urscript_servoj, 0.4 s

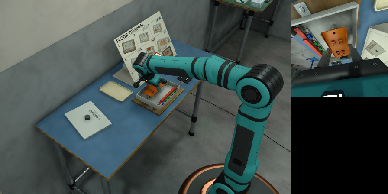R joints 9 0 113 -25 67 94, 615 -180 58, -3 -39 -92, 100 -6 -1, 55. Camera 47 754 1010, 40 -61 -69, -83 -55 0
servoj([0.1631, -0.0067, 1.9722, -0.4375, 1.1716, 1.6392])
rq_move(127)

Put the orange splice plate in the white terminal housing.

servoj([0.1620, -0.0086, 1.9852, -0.4437, 1.1465, 1.6435])
rq_move(147)
